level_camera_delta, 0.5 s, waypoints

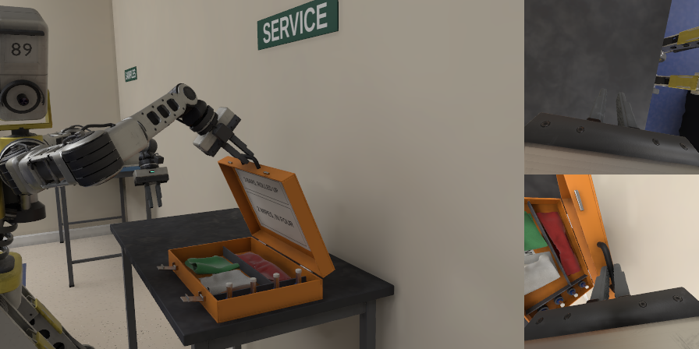R -43 137 1165, 67 66 34, 59 -75 28, 10. L -373 344 1610, 17 93 -33, -91 2 -41, 19. Base. Camera 450, 0 16 99, 100 3 0

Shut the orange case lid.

R448528473491500515497 L505502455503500491499 B500500500
